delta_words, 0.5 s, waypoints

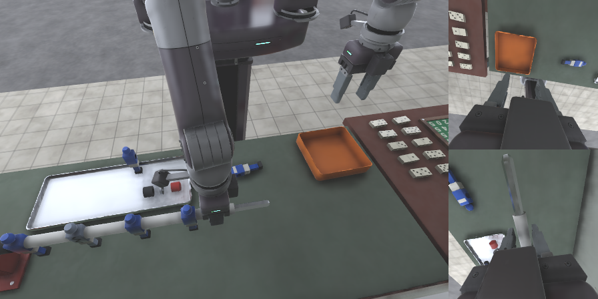R -28 459 198, 0 100 0, 16 0 -99, 36. L 295 336 435, 0 100 -1, -99 0 -16, 56. Base. Camera 1390, -1 78 63, 100 2 0

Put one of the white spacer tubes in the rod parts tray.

R left 1 down 2 tipaway 0 close 20 L right 0 B500500500
